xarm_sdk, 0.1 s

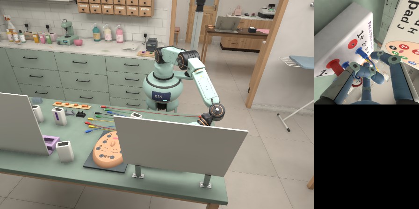R 695 132 91, 45 -70 -55, 30 -46 83, 29, tips 0 29 101, 18 9 145, -17 9 145. Base. Camera 1378 95 755, -84 -8 -54, -12 99 4
arm.set_servo_cartesian([695.1, 131.6, 91.3, 123.4, 0.4, 33.0])
arm.set_gripper_position(175)
arm.move_thumb(0.0, 28.6, 101.4)
arm.move_index(17.6, 9.2, 145.2)
arm.move_middle(-17.2, 9.1, 145.3)
base.move(0.0, 0.0, 0.0)

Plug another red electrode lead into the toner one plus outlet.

arm.set_servo_cartesian([695.0, 131.6, 91.0, 123.4, 0.4, 33.0])
arm.set_gripper_position(157)
arm.move_thumb(0.0, 28.6, 102.2)
arm.move_index(14.8, 8.9, 146.7)
arm.move_middle(-15.4, 8.3, 145.8)
